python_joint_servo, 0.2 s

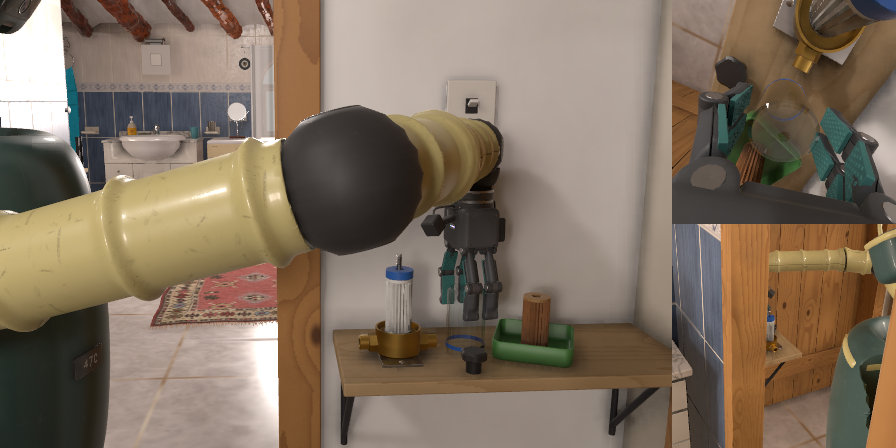R joints 107 2 86 85 106 88 -122, 665 272 899, 0 -1 -100, -42 91 -1, 74. Torso joints 442. Camera 665 -703 1194, -20 96 -18, 98 20 0
arm.servo_j([1.859, 0.027, 1.506, 1.488, 1.858, 1.544, -2.133])
arm.gripper.move(0.074)
torso.move(0.442)

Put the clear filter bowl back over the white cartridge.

arm.gripper.move(0.034)
